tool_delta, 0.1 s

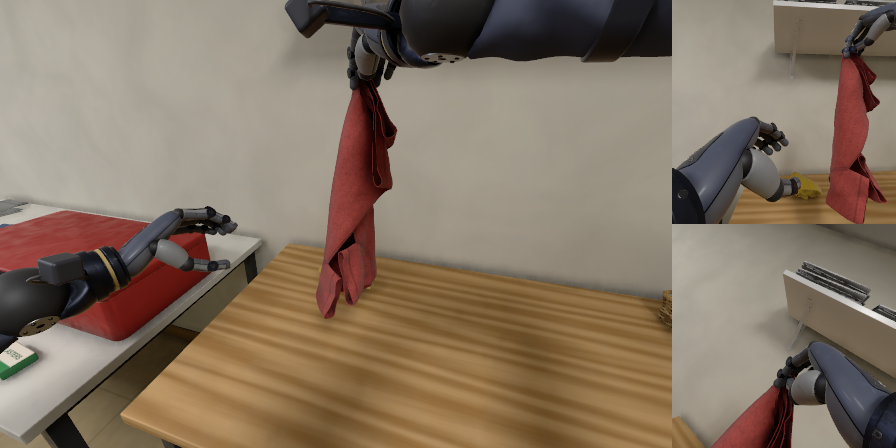R 34 -27 451, -12 62 78, -9 -79 61, 0, tips 13 60 116, 22 45 121, 3 63 128, -13 50 122, -27 53 109. L -183 212 393, 76 47 44, 3 66 -75, 50, tips 15 -15 124, 21 -79 125, 4 -79 125, -13 -80 122, -28 -82 109. Base. Head -3 24. Camera 537, 0 41 91, 100 0 0

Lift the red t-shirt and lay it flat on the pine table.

R496502505503490508500t506516490i498490494m501482492r500500500l500501500 L510497508510506490500t500500500i500500500m500500500r500501500l500500499 B500500500 E500501
